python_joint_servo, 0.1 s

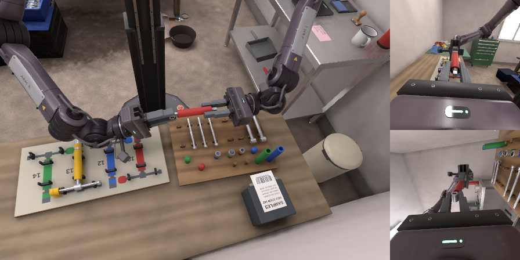R joints 22 33 -46 79 -46 52 -75, 437 15 1012, 0 98 21, 0 21 -98, 17. L joints 44 61 -83 88 -6 63 44, 437 120 1010, 0 -100 1, -100 0 0, 21. Torso joints 840. Base. Camera 754 -50 1522, -44 21 -87, 23 97 11
right.servo_j([0.376, 0.571, -0.805, 1.386, -0.797, 0.900, -1.315])
right.gripper.move(0.017)
left.servo_j([0.762, 1.059, -1.456, 1.544, -0.109, 1.095, 0.767])
left.gripper.move(0.021)
torso.move(0.840)
base.move(0.000, 0.000, 0.000)

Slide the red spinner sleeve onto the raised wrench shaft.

right.servo_j([0.375, 0.570, -0.804, 1.386, -0.797, 0.902, -1.315])
right.gripper.move(0.000)
left.servo_j([0.762, 1.057, -1.456, 1.539, -0.110, 1.099, 0.767])
left.gripper.move(0.033)
